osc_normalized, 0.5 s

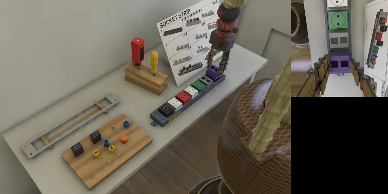R 446 -60 83, 0 0 -100, 96 28 0, 47. Base. Camera -268 649 879, 62 -31 -72, -44 -90 0

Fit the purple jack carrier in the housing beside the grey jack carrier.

[0.011, -0.006, -0.011, 0.000, 0.000, 0.000, 0.42, 0.000, 0.000, 0.000]
